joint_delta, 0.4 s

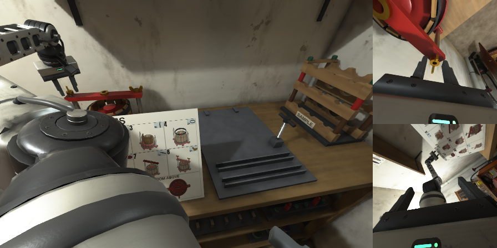R joints -11 11 -28 141 -90 72 66, 169 61 274, -25 96 11, -50 -3 -86, 110. L joints 72 128 -80 65 -90 78 -138, 4 793 253, -6 29 -96, -98 -21 -1, 37. Torso joints 477. Base. Head 57 38. Camera 87 73 523, 43 66 -61, 84 -54 0

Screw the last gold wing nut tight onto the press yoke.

R499500500500501500499500 L493502509501501506500519 E500500
